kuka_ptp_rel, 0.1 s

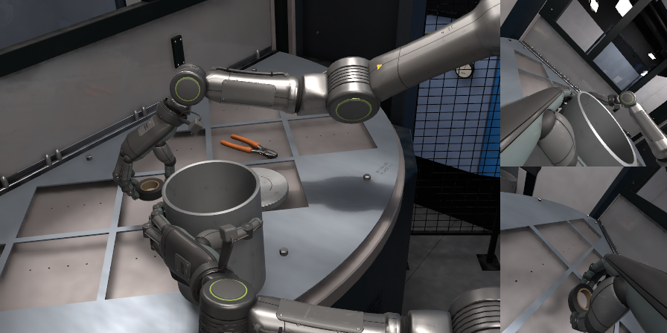R joints 46 30 52 34 -64 -19, 851 -445 86, 1 -5 -100, 98 20 0, 54, tips 17 20 148, 25 91 149, 5 93 149, -15 86 145, -32 89 130. L joints 46 -8 52 77 -60 4, 719 -181 188, -40 -90 -17, -91 41 0, 114, tips 18 25 139, 24 -145 135, 4 -144 136, -15 -142 134, -34 -135 114. Torso joints 883. Camera 690 589 758, -5 -85 -53, -99 9 -6

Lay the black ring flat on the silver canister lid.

R: PTP_REL {A1 0.03, A2 -0.01, A3 -0.12, A4 0.01, A5 0.07, A6 -0.06}
R: GRIP(38.9)
